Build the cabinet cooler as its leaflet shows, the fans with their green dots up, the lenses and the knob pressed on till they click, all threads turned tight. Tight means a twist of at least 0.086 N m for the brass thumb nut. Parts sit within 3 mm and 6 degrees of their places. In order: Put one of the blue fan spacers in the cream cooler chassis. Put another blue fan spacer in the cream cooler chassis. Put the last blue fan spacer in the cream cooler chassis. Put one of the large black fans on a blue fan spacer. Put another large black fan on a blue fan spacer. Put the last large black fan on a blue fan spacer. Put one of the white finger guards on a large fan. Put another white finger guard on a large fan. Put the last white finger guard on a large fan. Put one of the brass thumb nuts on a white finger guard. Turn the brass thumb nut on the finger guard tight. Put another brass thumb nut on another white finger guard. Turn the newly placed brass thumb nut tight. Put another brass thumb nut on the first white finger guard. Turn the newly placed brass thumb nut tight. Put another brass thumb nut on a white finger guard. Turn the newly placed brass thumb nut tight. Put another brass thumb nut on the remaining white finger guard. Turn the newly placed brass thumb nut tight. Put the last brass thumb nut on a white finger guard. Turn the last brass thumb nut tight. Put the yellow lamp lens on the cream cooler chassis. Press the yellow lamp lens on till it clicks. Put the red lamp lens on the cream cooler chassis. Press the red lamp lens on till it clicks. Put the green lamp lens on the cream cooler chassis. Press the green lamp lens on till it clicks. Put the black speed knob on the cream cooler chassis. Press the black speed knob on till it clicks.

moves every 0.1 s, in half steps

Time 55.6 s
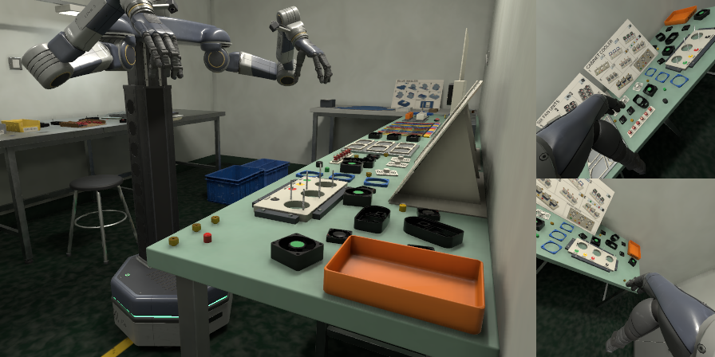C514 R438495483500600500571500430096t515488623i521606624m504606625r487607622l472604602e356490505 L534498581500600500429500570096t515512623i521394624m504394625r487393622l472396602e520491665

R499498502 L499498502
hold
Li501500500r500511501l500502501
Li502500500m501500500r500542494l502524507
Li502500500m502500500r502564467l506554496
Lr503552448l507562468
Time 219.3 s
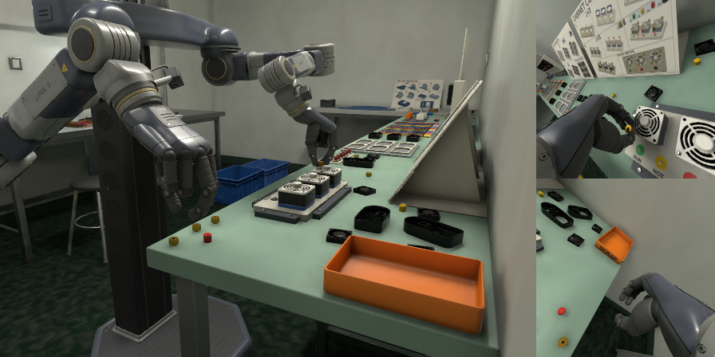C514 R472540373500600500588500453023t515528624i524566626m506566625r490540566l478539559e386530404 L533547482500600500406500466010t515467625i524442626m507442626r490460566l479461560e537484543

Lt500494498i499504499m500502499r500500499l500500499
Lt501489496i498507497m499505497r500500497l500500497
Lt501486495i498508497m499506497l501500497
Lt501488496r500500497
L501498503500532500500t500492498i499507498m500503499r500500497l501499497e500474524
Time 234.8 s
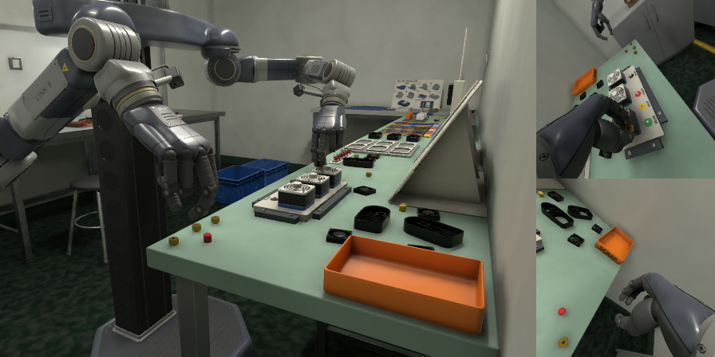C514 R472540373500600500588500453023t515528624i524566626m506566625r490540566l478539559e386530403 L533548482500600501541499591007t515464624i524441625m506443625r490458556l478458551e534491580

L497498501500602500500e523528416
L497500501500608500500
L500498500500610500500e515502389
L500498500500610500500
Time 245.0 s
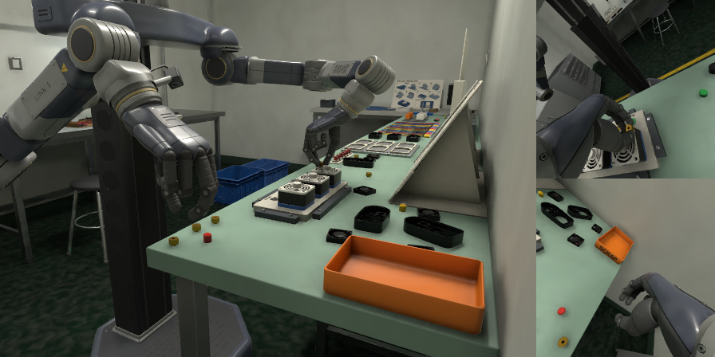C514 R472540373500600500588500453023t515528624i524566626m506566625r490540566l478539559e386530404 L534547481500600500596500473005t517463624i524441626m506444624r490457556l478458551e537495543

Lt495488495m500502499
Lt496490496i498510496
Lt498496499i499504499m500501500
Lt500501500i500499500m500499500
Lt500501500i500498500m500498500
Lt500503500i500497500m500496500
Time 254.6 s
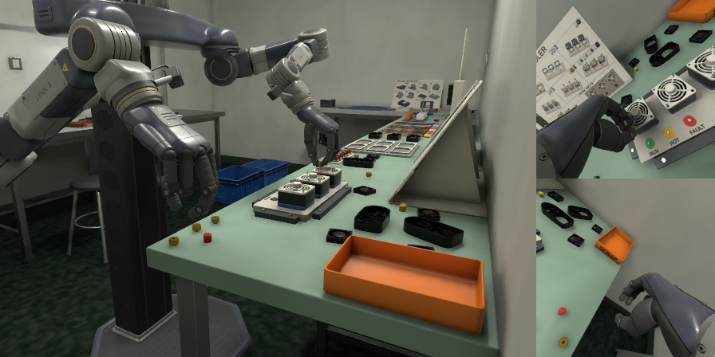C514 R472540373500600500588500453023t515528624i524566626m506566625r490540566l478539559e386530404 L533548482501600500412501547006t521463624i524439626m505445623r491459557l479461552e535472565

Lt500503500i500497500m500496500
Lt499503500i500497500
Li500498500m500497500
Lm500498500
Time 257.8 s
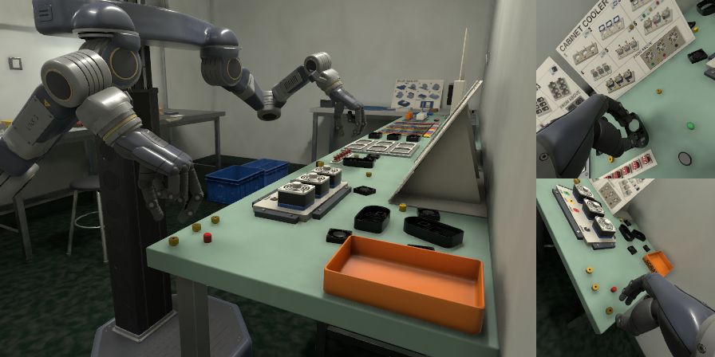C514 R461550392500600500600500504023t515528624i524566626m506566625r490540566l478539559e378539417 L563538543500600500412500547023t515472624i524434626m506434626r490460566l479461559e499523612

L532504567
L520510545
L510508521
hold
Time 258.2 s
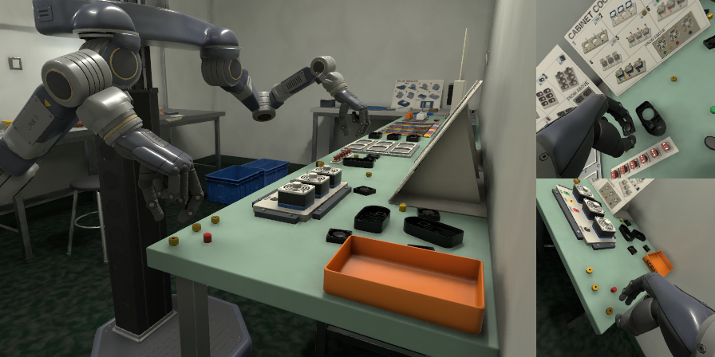C514 R461550392500600500600500504023t515528624i524566626m506566625r490540566l478539559e378539417 L568540554500600500412501547023t515472624i524434626m506434626r490460566l479461559e494524614

L497500501
L497500501
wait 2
R497500501
hold
R498500499
R498500499
hold
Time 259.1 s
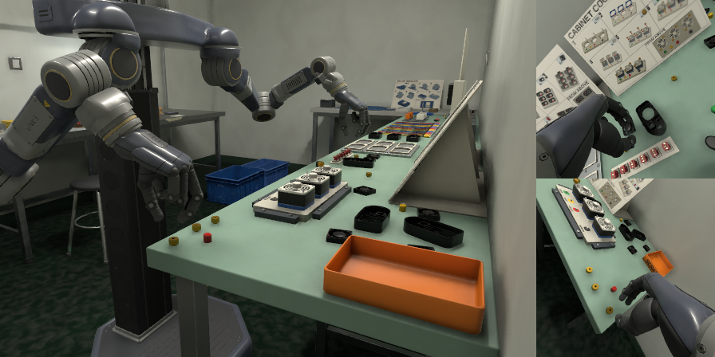C514 R461550392500600500600500504023t515528624i524566626m506566625r490540566l478539559e378539417 L568540554501600500412500547023t515472624i524434626m506434626r490460566l479461559e494524614

hold
R497518508
R495536514500502500500
R497542512e508532534
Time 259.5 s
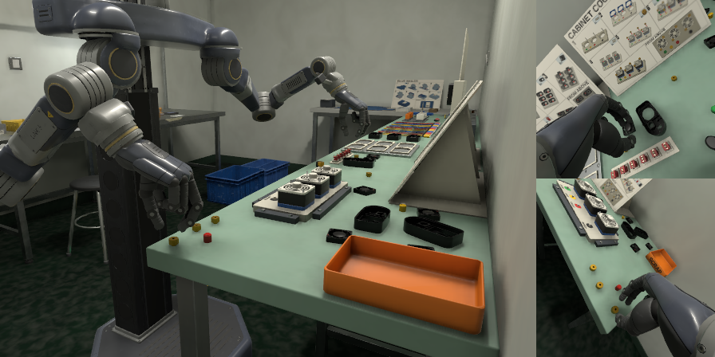C514 R461555393500600500600500503023t515528624i524566626m506566625r490540566l478539559e378542421 L568540554501600500412500547023t515472624i524434626m506434626r490460566l479461559e494524614

R499538504e518536534
R499530502e523532527
R497520501e518522520
Re510510510
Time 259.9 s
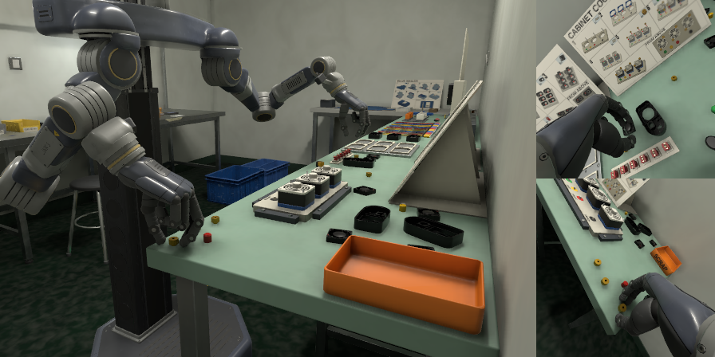C514 R461561394500600500600500503023t515528624i524566626m506566625r490540566l478539559e381549427 L568540554501600500412500547023t515472624i524434626m506434626r490460566l479461559e494524614

R497502501
hold
Rt500504500i500495500m500495500
Rt500505500i500494500
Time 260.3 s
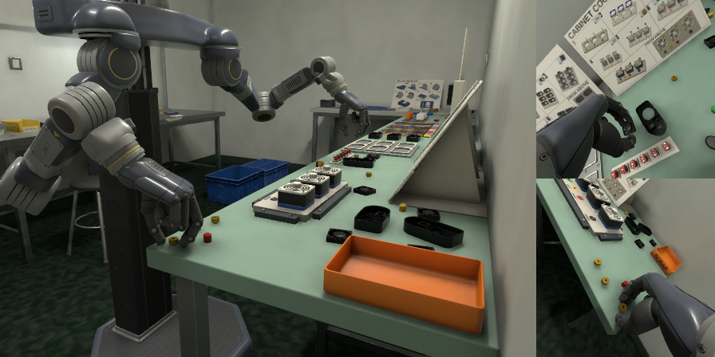C514 R461561394500600500600500503020t515529624i524565626m506564626r490540566l478539559e382550428 L568540554501600500412501547023t515472624i524434626m506434626r490460566l479461559e494524614

Ri500494500m500494500
Rt500504500i500493499m500494499
Rt500504500m500495500
Rt500504500
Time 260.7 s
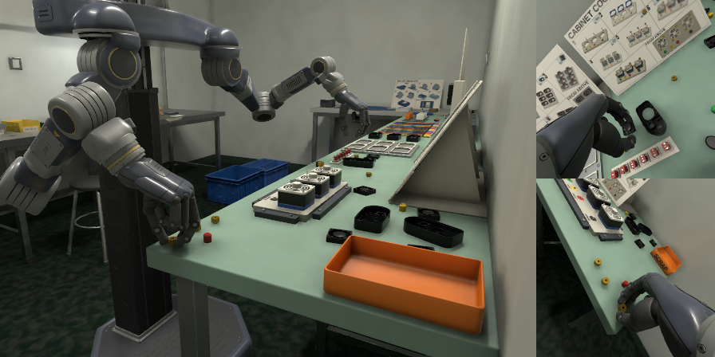C514 R461561394500600500600500503009t515533625i524558625m507558626r490540566l478539559e382550428 L568540554501600500412501547023t515472624i524434626m506434626r490460566l479461559e494524614

Rt500502499m500499499
Rt500508498i499497499m500497498r500500498l501500499
Rt501513496i498494498m499494497r500500497l501500497
Rt501513495m499494497
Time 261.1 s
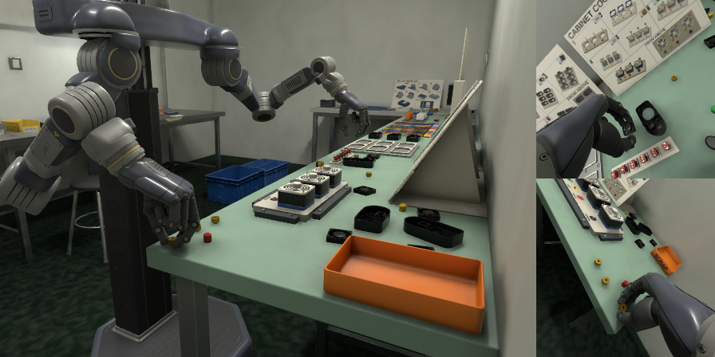C514 R461561394500600500600500503007t515535624i524557625m506557625r490540564l479540557e382550428 L568540554501600500412501547023t515472624i524434626m506434626r490460566l479461559e494524614

Rt501513496i498492498m499492497r500500497
Rr500500497l500500498
Rt500508498i499494498m500495498l501500498
Ri499495498r500500497l501501498
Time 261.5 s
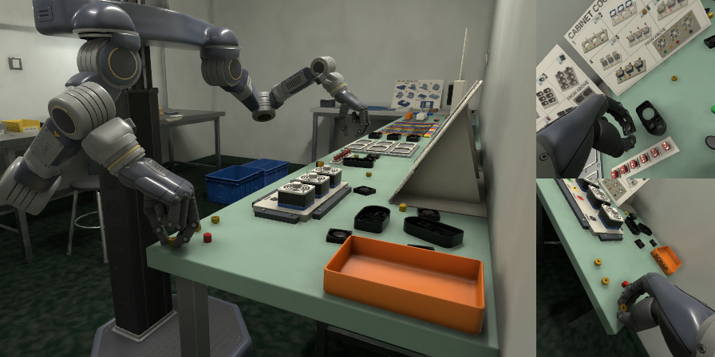C514 R461561394500600500600500503007t515535624i523556625m506556625r490540561l479540555e382550428 L568540554501600500412500547023t515472624i524434626m506434626r490460566l479461559e494524614

Rr500500497l500501498
R498496499l500500498
R498472499500496500500t501509497r500501497l500500498
R502446501500490500500
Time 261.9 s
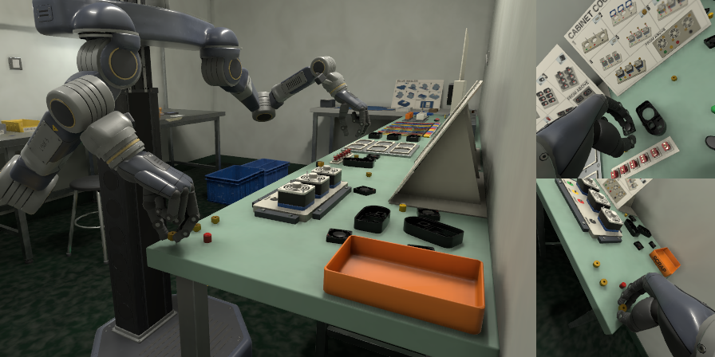C514 R461559393500600500600500504007t515535624i523557625m506557625r491540558l479540553e382548426 L568540554501600500412500547023t515472624i524434626m506434626r490460566l479461559e494524614

R512438508500480500500
R525444517500472500500r499501499l500501499
R544458528500466500500t501510497
R560470536500464500500r499501499
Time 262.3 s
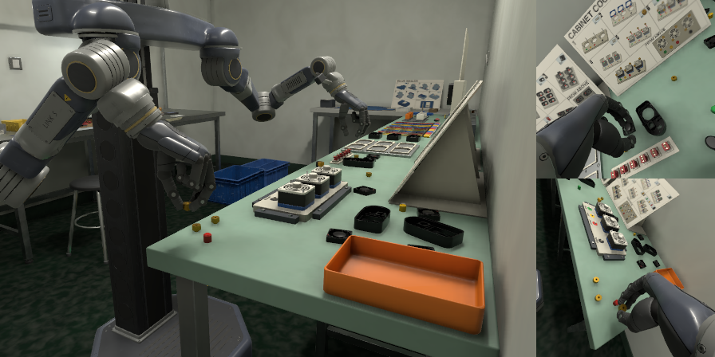C514 R469546398499600500596501528007t515535624i523557625m506557625r490542556l479541551e385540412 L568540554501600500412501547023t515472624i524434626m506434626r490460566l479461559e494524614

R568482539501464498500r500502499e550468447
R568488542501464498500t501511497
R568490542500464500500t501512496i499494498m500495498
R568492542500464500500t501513496m500494498
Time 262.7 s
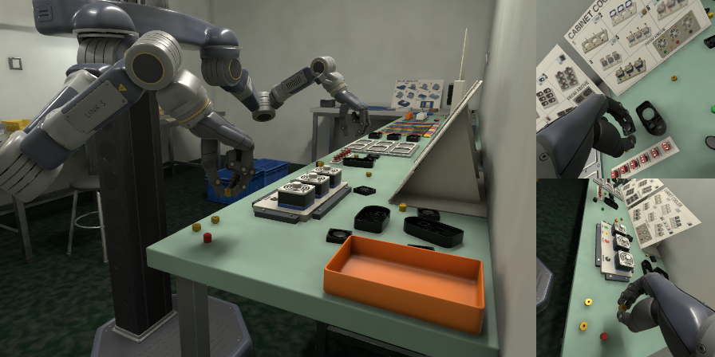C514 R484543407499600500585501553007t515535624i524557625m506557625r490543556l478541551e398533401 L568540554501600500412501547023t515472624i524434626m506434626r490460566l479461559e494524614

R568492542501464498500t501514496i499493498
R570492540501464498500m500493497l500501500
R570492540501464498500t502512496e581468477
R568492542499464497500e582464483
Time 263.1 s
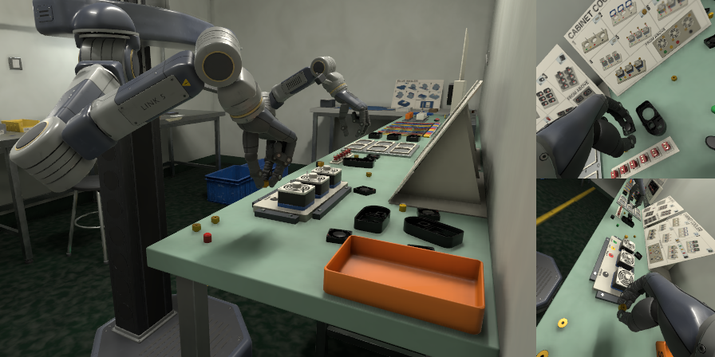C514 R500542416499600500566500575006t515535624i524556626m506557626r490543556l478542551e416527395 L568540554501600500412500547023t515472624i524434626m506434626r490460566l479461559e494524614

R568494542498464499500t501510497i499495498m500494497
R567496540500464500500t501509497m500495497
R560506536501466498500t501508497
R550514529501472498500m499495498
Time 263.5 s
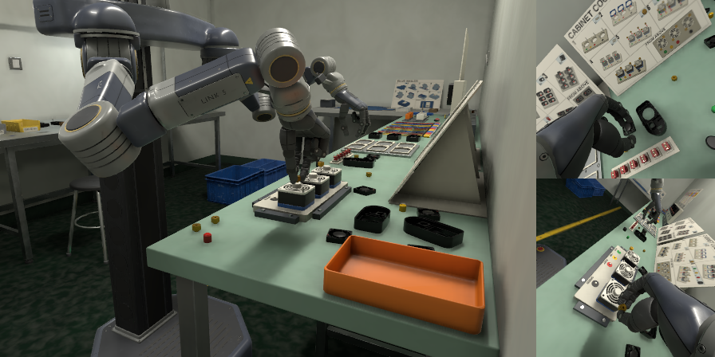C514 R515543424499600500544500590007t515535624i524556625m507557625r490543556l478542551e435521395 L568540554501600500412500547023t515472624i524434626m506434626r490460566l479461559e494524614

R526516518501482498500t501510497
R505512506498490499500t502513496i498494498m499494498
R497506501t502514496m500494497
R498502499t502511497
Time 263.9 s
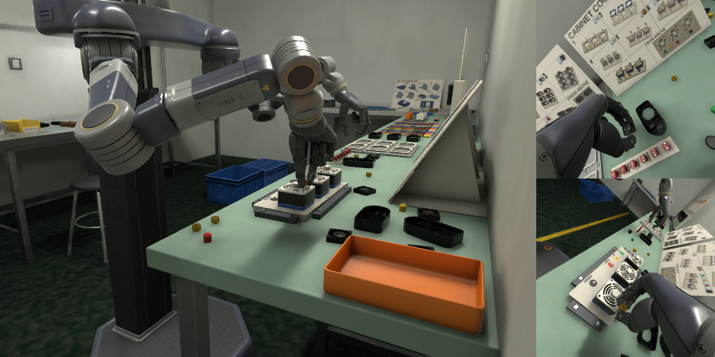C514 R517545426499600500538501593006t515535624i524557625m506557625r490543556l478542551e440520397 L568540554501600500412501547023t515472624i524434626m506434626r490460566l479461559e494524614

R498502499501500498500t501509498i499495498m500495498
hold
Rt501509497m500496498
Rm500496498
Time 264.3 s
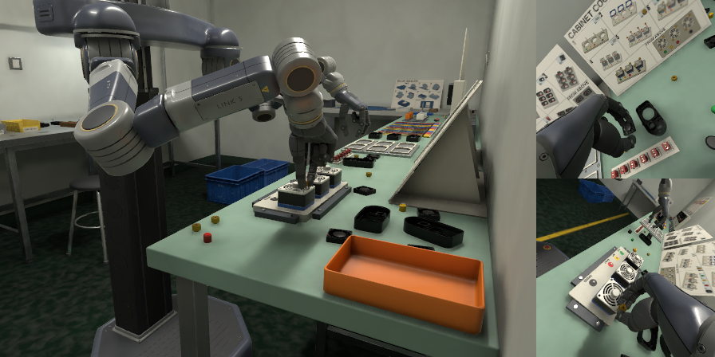C514 R517545426500600500538500593007t515535624i524556625m506557625r490543556l478542551e440521397 L568540554501600500412500547023t515472624i524434626m506434626r490460566l479461559e494524614

Rt501508498i499496499
Rt501508498
Rt501509497
R496502499
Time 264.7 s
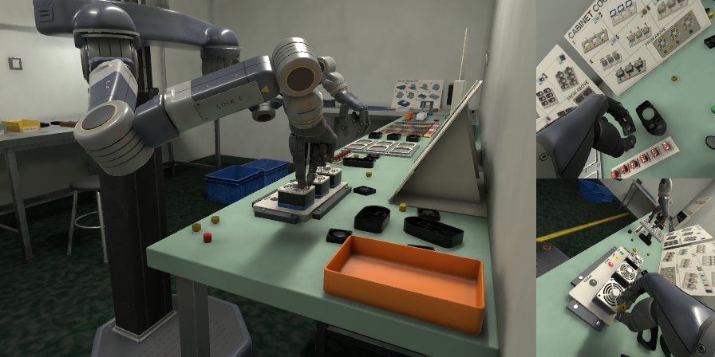C514 R517545426500600500538500593007t515535624i524557626m506557625r490543556l478542551e440521397 L568540554501600500412500547023t515472624i524434626m506434626r490460566l479461559e494524614

R497506498
R497508498t501508498
R498508499
R497504501
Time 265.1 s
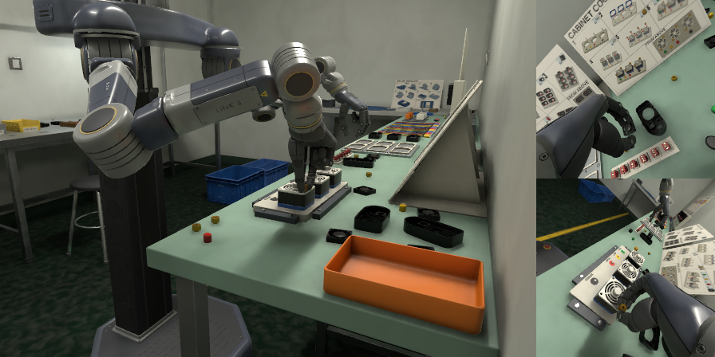C514 R517547426500600500538500593007t515535624i524557626m506557625r490543556l478542551e439522397 L568540554501600500412500547023t515472624i524434626m506434626r490460566l479461559e494524614

hold
hold
R497500501500546500500e465514495
R496500499499592502500
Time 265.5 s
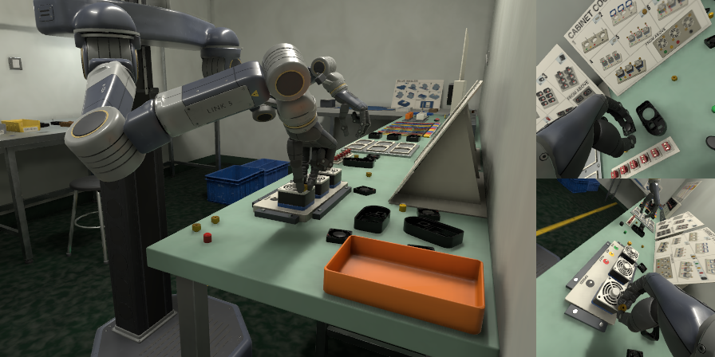C514 R517547426499600500559501581007t515535624i524557626m506557625r490543556l478542551e436523397 L568540554500600500412500547023t515472624i524434626m506434626r490460566l479461559e494524614

R496500499500606500500
R497500501498606499500t502510497i499495498m500494498
R497500501498604499500i499494498
R497500501500604500500
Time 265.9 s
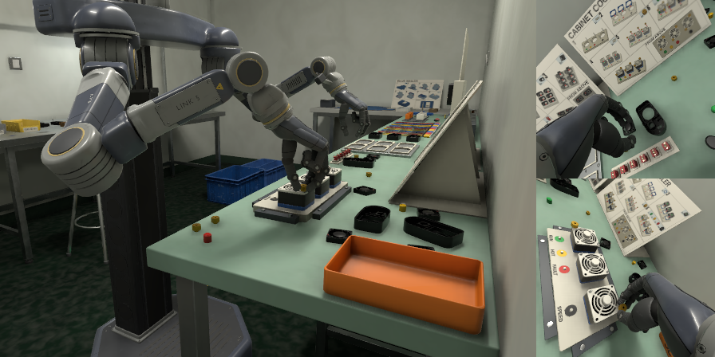C514 R517547426500600500599500514007t515535624i524556625m507557626r490543556l478542551e426530398 L568540554501600500412500547023t515472624i524434626m506434626r490460566l479461559e494524614

R497500501500606500500e526506508
R497500501500608500500t502509497m499494497
R499500502499610502500i498495498
R499500502499608502500e592490528
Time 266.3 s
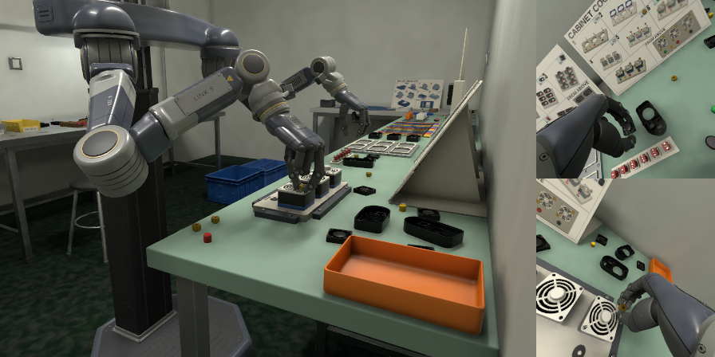C514 R517547426500600501584501445006t515535624i524556625m506557625r490543556l478542551e436531401 L568540554501600500412500547023t515472624i524434626m506434626r490460566l479461559e494524614

R497500501497592501500
R497500501497570501500t503511497i499494498e565482522
R498500503499558502500t503513496m500494497e555426487
R499500502501552503500i499493497e548376465
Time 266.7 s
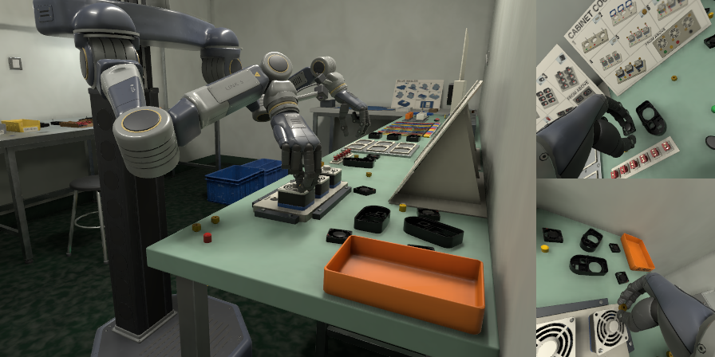C514 R517547426501600500539500408006t515536624i524556625m506557625r490543556l478542551e450523404 L568540554501600500412500547023t515472624i524434626m506434626r490460566l479461559e494524614

R498498499499536502500m500493497e533406479
hold
Ri498494498
hold
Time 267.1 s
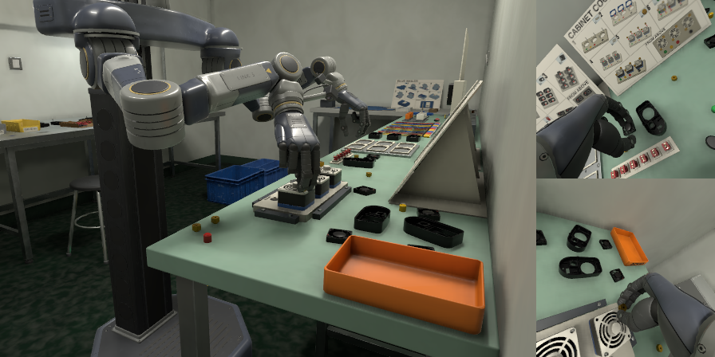C514 R517547426500600500524500403006t515535624i524556625m506557625r490543556l478542551e454511401 L568540554501600500412500547023t515472624i524434626m506434626r490460566l479461559e494524614

Rt502511497m500494498
R497500501t501504499i500497499m500498499
Rt500499500i501500500m500501500
Rt500498500i500502500m500502500
Rt500497500i500503500m500503500
Rt500497500i500503500m500503500
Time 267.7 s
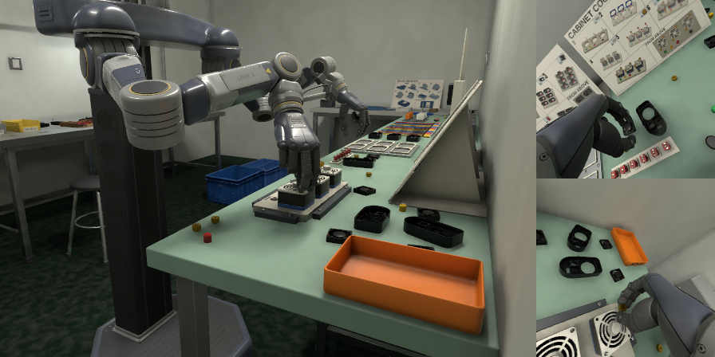C514 R517547426500600500525500403012t515533624i525559625m507560625r490543556l478542551e454512401 L568540554501600500412501547023t515472624i524434626m506434626r490460566l479461559e494524614

Rt500498500
hold
R498498499500498500500i499502500m500502500r500499502l500499501
R498498499500464500500r500498506l501498505e472468474
R497498498502418501500i499502500m500501500r500498504l500499503e428458449
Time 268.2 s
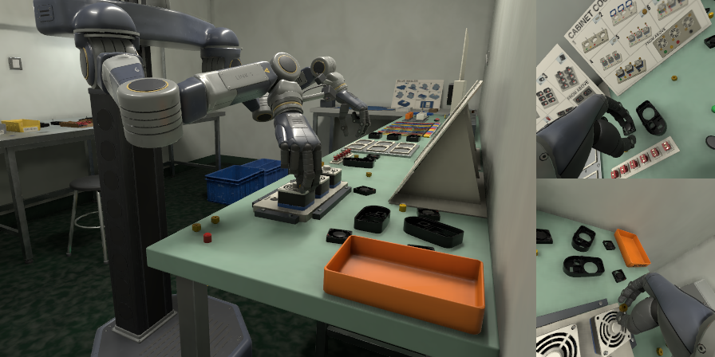C514 R518547426500600499535500406016t515531624i524562625m507563625r490542558l478541552e452509399 L568540554500600500412500547023t515472624i524434626m506434626r490460566l479461559e494524614

R492498497502396501500l501498505
R494498498501390498500r500498504l500499504
R496498499501394498500
R497498501501400498500
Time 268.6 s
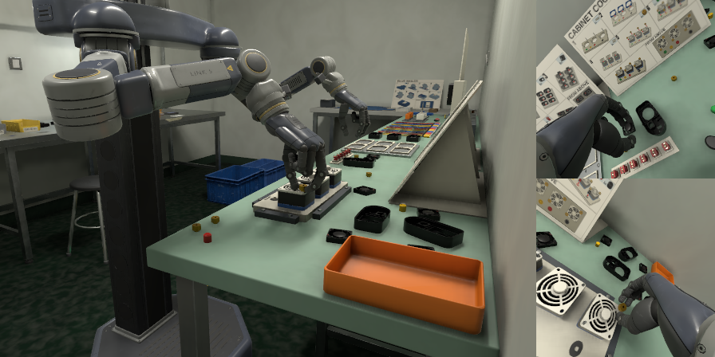C514 R517547426499600500592501460016t515531624i524563625m507563625r490540563l478539558e430507390 L568540554501600500412501547023t515472624i524434626m506434626r490460566l479461559e494524614

R497498501501406498500r500500502l501500501
R498496499501412498500
R499496497504414498500
R499498497503414499500r500501501l500500501
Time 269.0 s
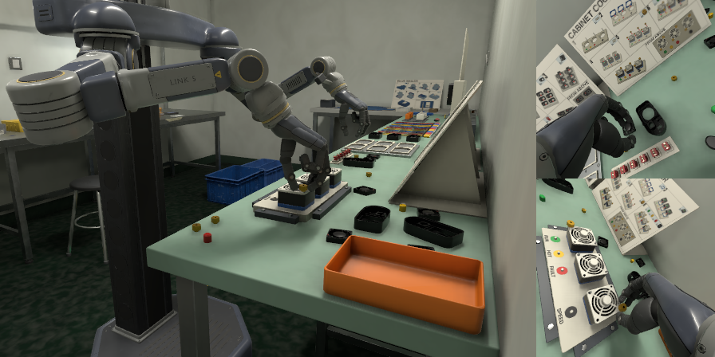C514 R517547426499600500596501527016t515531624i524563625m507563625r490540565l479539559e421508389 L568540554501600500412501547023t515472624i524434626m506434626r490460566l479461559e494524614

R500498500501414498500e525510505
R500498500501408498500
R498498499501398498500
R500500500500392500500e589486519
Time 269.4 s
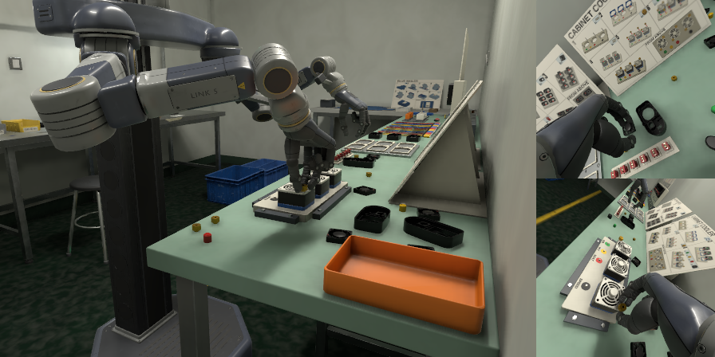C514 R517547425500600500555500583016t515531624i524563625m507563625r490540566l479539560e431510391 L568540554501600500412501547023t515472624i524434626m506434626r490460566l479461559e494524614

R500500500500390500500e598462523
R499498502500390500500
R499498502500390500500e604462546
R499498502500396500500
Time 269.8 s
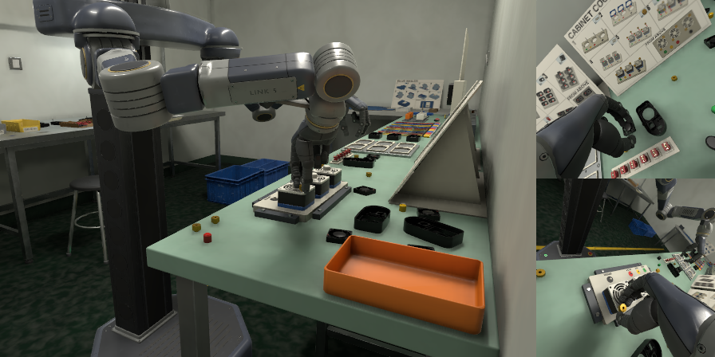C514 R517547426500600501475499597016t515531624i524563625m507563625r490540566l479539560e453503398 L568540554501600500412500547023t515472624i524434626m506434626r490460566l479461559e494524614

R498498499498410499500e577462547
R497500501497418501500e560440543
R498500499497442501500e545436533
R498498499498476499500
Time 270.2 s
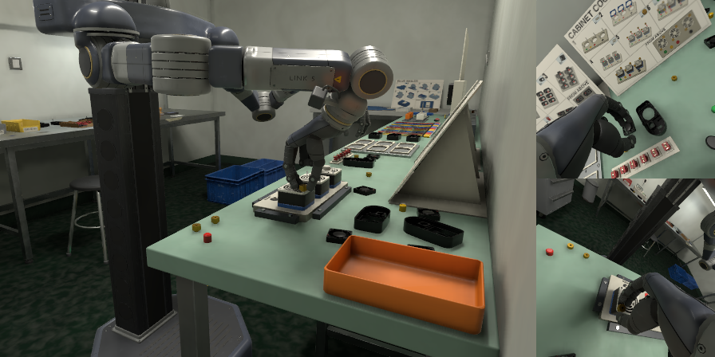C514 R517547426500600500425500566016t515531624i524563625m507563625r490540566l479539560e466491406 L568540554501600500412501547023t515472624i524434626m506434626r490460566l479461559e494524614

hold
R497500498500500500500
hold
Ri500499500m500499500
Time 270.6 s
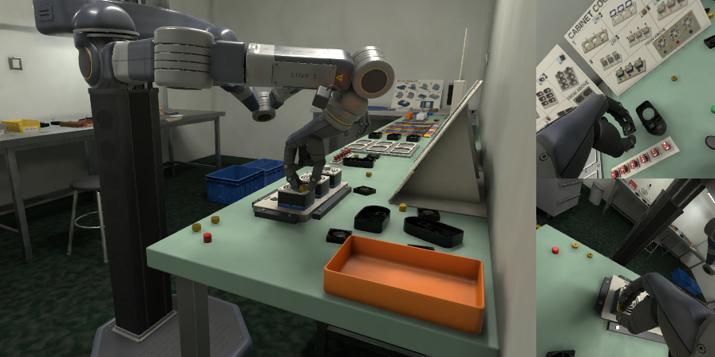C514 R517547426500600500424500565016t515531624i524563625m507563625r490540566l479539560e466491407 L568540554501600500412500547023t515472624i524434626m506434626r490460566l479461559e494524614

Rt500505500i500495500m500495500
hold
Ri500495500m500495500
Rt500501499i500498499m500499499
Rt501506498i499497498m500498498r500500499l500500498
Rt501510497i499495498m499496498r500500497
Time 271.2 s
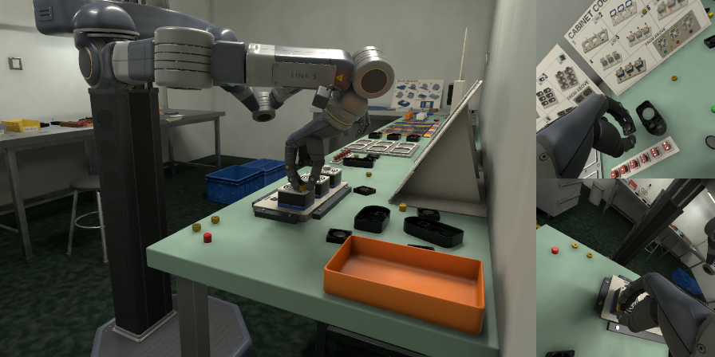C514 R517547426500600500424500565009t515534624i524559625m507558625r490540566l479539560e466491407 L568540554501600500412501547023t515472624i524434626m506434626r490460566l479461559e494524614

R497498498500528500500l501500497
R496498499500574500500r500500497e449508458
R496500499500602500500t501510497i498494498m500496498r500500497l501501497
R496498499500608500500t502512496i498494498m500495498e407516442
